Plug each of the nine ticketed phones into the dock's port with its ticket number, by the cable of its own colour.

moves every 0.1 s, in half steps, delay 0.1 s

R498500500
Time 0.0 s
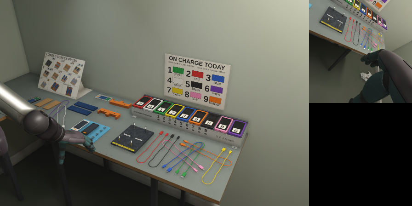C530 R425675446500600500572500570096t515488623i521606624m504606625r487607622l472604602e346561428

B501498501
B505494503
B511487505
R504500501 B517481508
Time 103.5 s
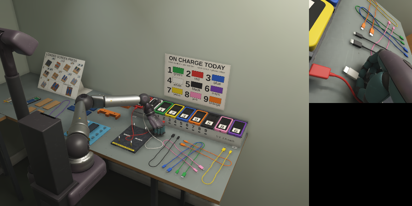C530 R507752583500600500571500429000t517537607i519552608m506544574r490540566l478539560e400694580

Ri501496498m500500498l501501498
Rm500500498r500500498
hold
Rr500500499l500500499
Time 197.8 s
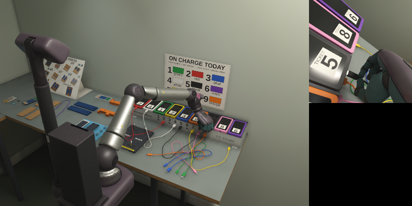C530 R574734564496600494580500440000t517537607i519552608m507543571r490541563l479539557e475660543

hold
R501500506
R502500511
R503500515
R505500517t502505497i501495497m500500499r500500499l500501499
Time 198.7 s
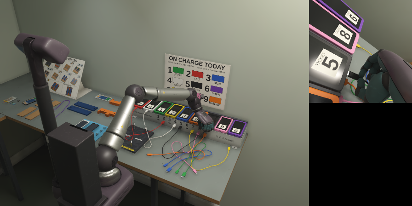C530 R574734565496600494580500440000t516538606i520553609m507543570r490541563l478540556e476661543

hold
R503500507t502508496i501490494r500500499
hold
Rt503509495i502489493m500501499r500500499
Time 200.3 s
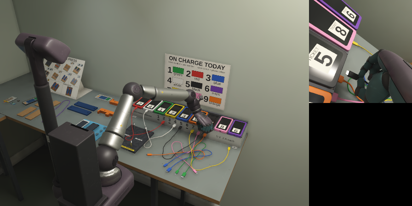C530 R573734562496600495580500441000t516538606i519552608m507544564r490543557l478542552e473657542

R500498498502500500500
R502498502508500501500
R505498507514498503500
R508498512
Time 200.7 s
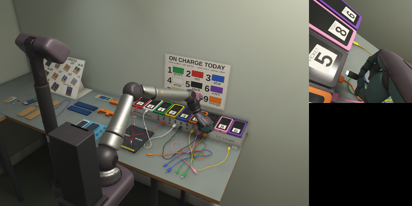C530 R573734562496600497580502441000t516538606i519552608m507545563r490543556l478542551e473657542

R508496514508498501500
R507498516
R506498511
R505498507
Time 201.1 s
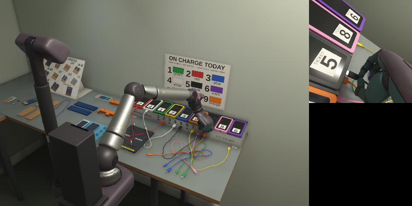C530 R574734565495600501581505441000t516538606i519552609m507545563r490543556l478542551e476657541

Rt503512493i503488492
Rt503515491i503486490
Rt504517490i504484488
Rt504519488i504482486
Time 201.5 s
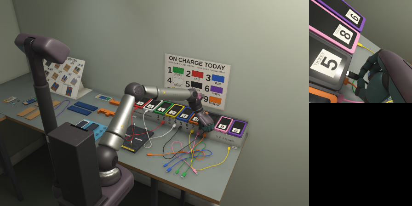C530 R574734565495600501581505441000t515539606i519552609m507545563r490543556l478542551e476657541

Rt505521486i505480484
R500498502t505522484i505478482
R498498498
R499498496
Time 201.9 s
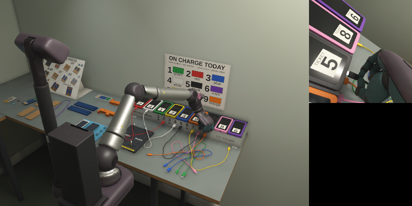C530 R574734565495600501581505441000t516539607i519552609m507545563r490543556l478542551e476657541

hold
R502498500
R503498505t504519487i504481485r500501499l500500499
R503498507t503515491i503485489m500501499
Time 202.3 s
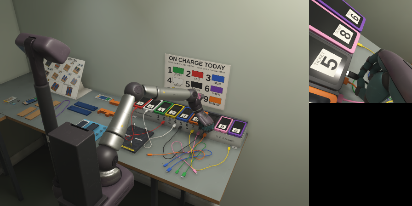C530 R574734565495600501581505441000t516539607i519552609m507545563r490543556l478542551e476657541

Rt504517489i504483487
Rt504519487i504482485
Rt505521485i505480483m500499501
Rt505523483i505478481
hold
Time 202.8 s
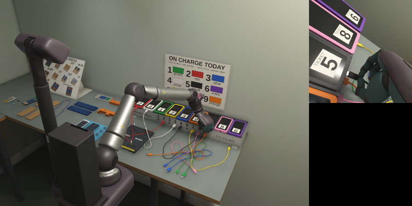C530 R574734565495600501581505441000t516539607i519552609m507545563r490544556l478542550e476657541

Rr500499500
R498498500
R495498493
R492498486
R491498482
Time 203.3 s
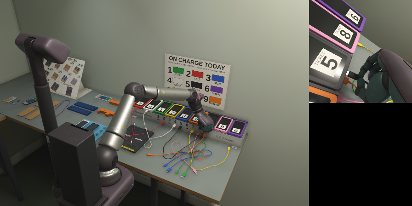C530 R574734564495600501581505442000t516539607i519552609m507545563r490543556l478542550e475656541

R493498484t504519487i504481485m500500499r500501500
Rt503515491i503485489m500501498r500501499
Rt503511493i502488492m500501499
hold
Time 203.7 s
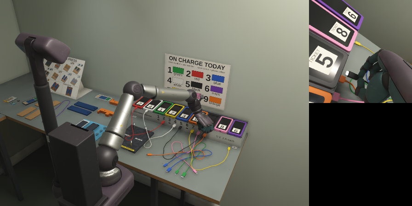C530 R573734563495600501581505442000t516538607i519552609m507545561r490544555l478542550e474655541

Rt503512493m500500501
hold
R500498498500502502500
R502498502499506504500
R503498507499508506500
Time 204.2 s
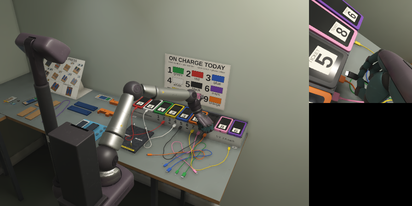C530 R573734563494600501580505441000t516538607i520552609m507546562r490544555l478542550e475656540

R506500511
R506498511
R506498511
R504498509
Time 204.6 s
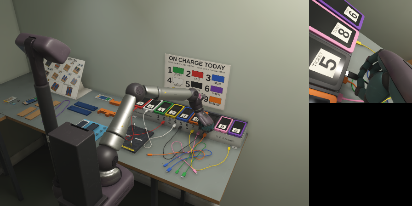C530 R574734565492600501579507438000t516538607i520552609m507546562r490544555l478542550e477658541

Rt503513493i502487491r500500501
Rt504515491i503485489
Rt504517489i503483487
Rt504519487i504482485
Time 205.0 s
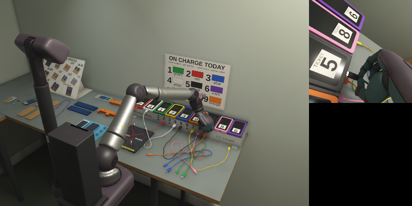C530 R574734565492600501578507438000t516538607i519552609m507546562r490544556l478542550e478658541

Rt505521485i505480483
Rt505523483i505478481
hold
R502498502
R498498498
R496498491
R493498484
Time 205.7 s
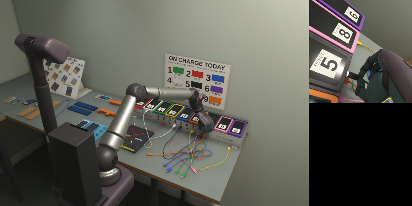C530 R574734565492600501579507439000t516539607i519552609m507546562r490544556l478542550e477658541

R491498480t505522485i505480483
Rt504518489i504483487r499500499
R496498491t503513492i503487490m500500499r499500498l500501499
Rt503512493i502488492r500500499
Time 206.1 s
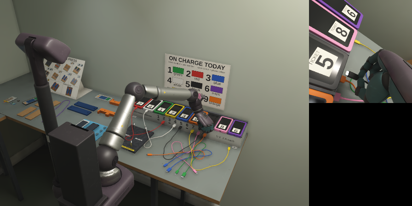C530 R573734563492600501579507439000t516538607i519551609m507546562r490544555l478542550e476656541

Rl501500500
Rm500500501r500500501l501499501
hold
R502498500504500501500
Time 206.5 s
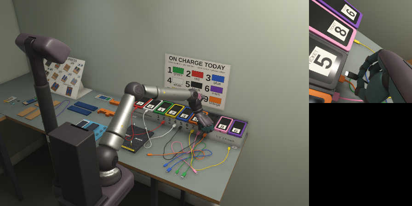C530 R573734562492600501579507439000t516538607i520551609m507546562r490544555l478542550e476656540

R503496505508500499500
R506494509510500500500
R506496511
R506498511
